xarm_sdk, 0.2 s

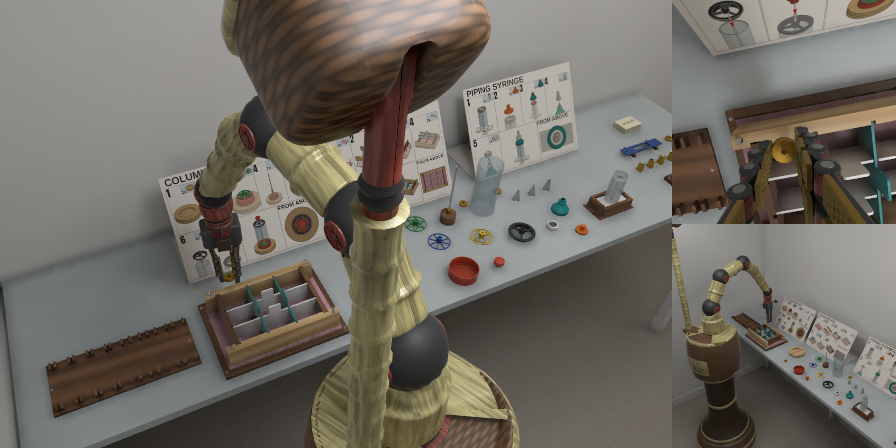R 635 -118 135, 0 -1 -100, -55 -83 0, 23. Base. Camera -242 515 1317, 46 -55 -69, -77 -64 0
arm.set_servo_cartesian([634.5, -117.9, 134.7, 179.8, -0.2, -33.4])
arm.set_gripper_position(146)
base.move(0.0, 0.0, 0.0)

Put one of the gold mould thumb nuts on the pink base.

arm.set_servo_cartesian([653.9, -78.9, 131.7, 180.4, 0.0, -21.5])
arm.set_gripper_position(0)
